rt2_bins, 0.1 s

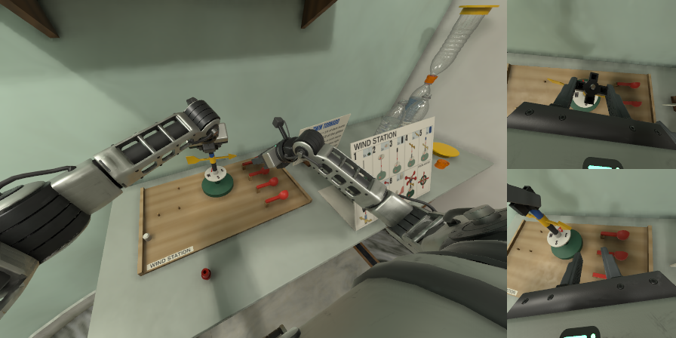R 518 -255 170, 72 25 -65, 33 -94 0, 35. L 606 -108 215, 63 -11 -77, -17 -98 0, 52. Base. Head -26 43. Camera 115 -36 546, 66 -32 -68, -43 -90 0

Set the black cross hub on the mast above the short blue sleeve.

0 128 128 128 128 128 128 174 128 128 127 128 128 128 158 128 128 128 128 128
